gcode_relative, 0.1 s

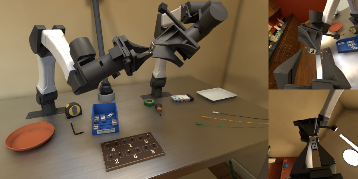R 402 77 328, 4 92 38, -66 -26 70, 19. L 409 94 343, 21 -87 -45, -76 14 -63, 66. Camera 854 -127 407, -87 31 -38, 33 94 0

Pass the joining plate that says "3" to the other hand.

T1 G91 G1 X0.0 Y0.0 Z0.0 A0.0 B0.0 C0.0 S16.4
T2 G91 G1 X0.0 Y0.0 Z0.0 A0.0 B0.0 C0.0 S61.7
